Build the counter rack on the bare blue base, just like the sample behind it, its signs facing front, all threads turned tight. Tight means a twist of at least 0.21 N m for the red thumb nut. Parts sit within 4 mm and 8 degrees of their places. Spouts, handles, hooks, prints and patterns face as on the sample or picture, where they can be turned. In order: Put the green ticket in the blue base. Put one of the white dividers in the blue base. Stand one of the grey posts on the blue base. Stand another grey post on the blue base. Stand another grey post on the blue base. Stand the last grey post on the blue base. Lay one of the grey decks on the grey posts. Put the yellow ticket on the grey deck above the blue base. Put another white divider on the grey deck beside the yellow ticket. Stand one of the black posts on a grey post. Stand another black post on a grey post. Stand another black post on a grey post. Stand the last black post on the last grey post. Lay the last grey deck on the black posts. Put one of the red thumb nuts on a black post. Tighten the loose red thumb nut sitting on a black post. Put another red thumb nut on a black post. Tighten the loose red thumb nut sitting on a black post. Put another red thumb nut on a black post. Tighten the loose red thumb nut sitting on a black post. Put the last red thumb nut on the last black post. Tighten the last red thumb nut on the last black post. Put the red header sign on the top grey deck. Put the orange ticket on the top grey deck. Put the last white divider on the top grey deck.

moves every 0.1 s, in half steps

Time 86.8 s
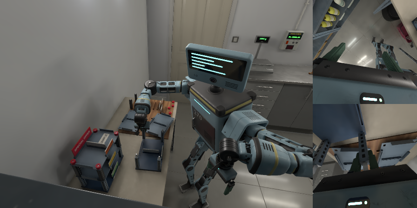C536 R476734483505591541401500512021e489664534 L570683349500600499462501593110e645630333

R500508500
R500508500
R500510500
R500510500
R500510500
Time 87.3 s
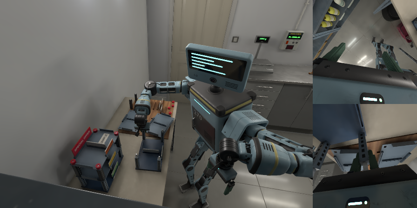C536 R476737483505591541401500512021e489665533 L570683349500600499463501593110e645630333

R500510500
R500510500
R500510500
R500510500
R500508500
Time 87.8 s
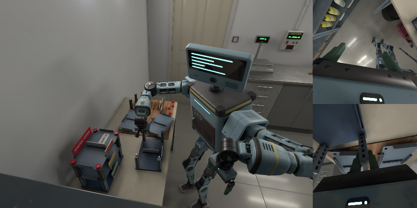C536 R476739483505591541401500512021e489667533 L570683349500600499463501593110e645630333

R500506500
hold
hold
R500500500
hold
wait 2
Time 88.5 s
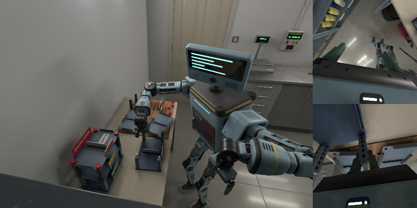C536 R476740483505591541401500512021e489667533 L570683349500600499462501593110e645630333

R500500500500500500511
hold
hold
hold
hold
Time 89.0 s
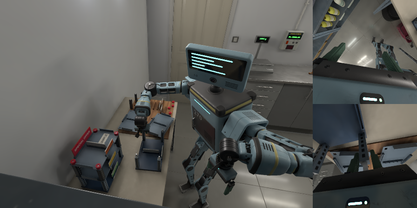C536 R476740483505591541401500512032e489667533 L570683349500600499462501593110e645630333

hold
hold
hold
R500494500
R500484500
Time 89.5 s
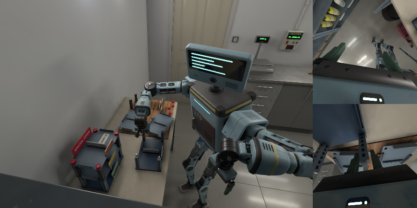C536 R476739483505591541401500512032e489667533 L570683349500600499462501593110e645630333

R500462500
R500444500
R498432502e498448506
R496432506500498500494e500442508
R490448518498490500500e504460524
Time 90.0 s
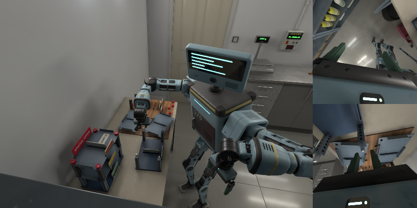C536 R475723484504591540401500510027e489657535 L570683349500600499462501593110e645630333

R481472534494478500500
R469500553490462500500
R459518567484448498500
R455530579482438494500
R453534585482434494500
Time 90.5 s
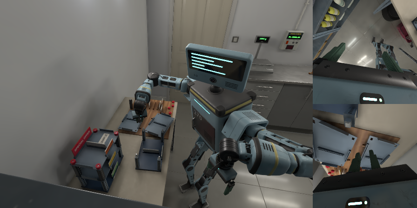C536 R466724498493595529404501472026e494656555 L570683349500600499463501593110e645630333

R453536585482432492500
R453536585484430490500
R455536585486430486500
R457534583486432486500e537506549
R459532581488434484500
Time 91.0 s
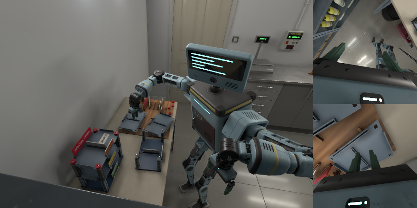C536 R453735524493600505445500416026e506659575 L570683349500600499463501593110e645630333

R461532581492438484500
R469532569496452488500
R475528552498468492500
R483522532500484496500
R492518516
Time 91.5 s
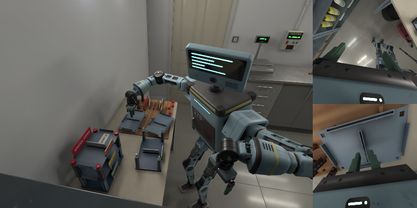C536 R446743539501600500474501403026e508662577 L570683349500600499462501593110e645630333

R498510506
hold
R500500500
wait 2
R500506500
R500514500
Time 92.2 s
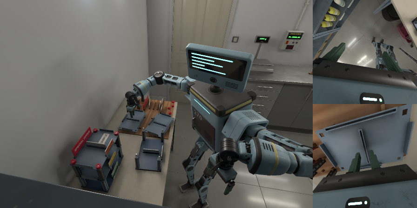C536 R446744539501600501474501403026e508663577 L570683349500600499463501593110e645630333

R500524500
R500530498
R500536500
R500536500
R500528500
